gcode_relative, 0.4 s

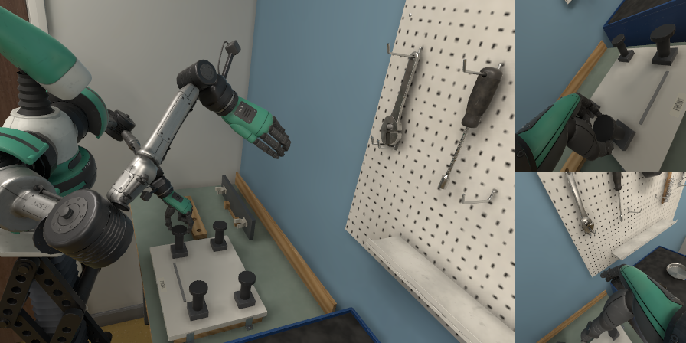R 534 -108 575, 34 66 -67, 82 -56 -13, 96, tips 15 -12 123, 21 106 124, 4 106 125, -13 107 122, -28 104 102. L 330 160 109, -1 1 -100, -98 22 1, 32, tips 16 -14 124, 15 -76 125, 6 -45 63, -10 -41 57, -22 -41 51. Base. Camera 384 -870 852, 17 88 -44, 98 -13 11

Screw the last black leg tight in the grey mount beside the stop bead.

T2 G91 G1 X-1.9 Y-2.7 Z0.1 A-0.2 B0.0 C-37.0 S17.0
T2 M100 (middle) 0.0 -0.9 -0.5
T2 M100 (ring) -0.1 -1.1 -1.0
T2 M100 (little) -0.4 -1.0 -0.8
